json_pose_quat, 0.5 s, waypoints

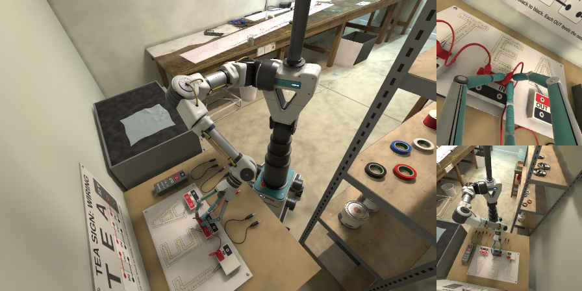R 642 -130 46, 71 -37 -60, -50 -86 -5, 15, tips 0 -18 199, 12 8 198, -7 6 197. Base. Camera 860 178 835, -56 -42 -72, -50 86 -11
{"arm": {"position": [0.642, -0.130, 0.046], "rotation": [0.093, 0.861, -0.243, 0.438], "gripper": 0.015, "thumb": [0.000, -0.018, 0.199], "index": [0.012, 0.008, 0.198], "middle": [-0.007, 0.006, 0.197]}, "base": [0.000, 0.000, 0.000]}

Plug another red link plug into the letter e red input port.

{"arm": {"position": [0.644, -0.130, 0.057], "rotation": [0.054, 0.930, -0.251, 0.263], "gripper": 0.034, "thumb": [0.000, -0.020, 0.199], "index": [0.018, 0.010, 0.199], "middle": [-0.026, 0.013, 0.201]}}
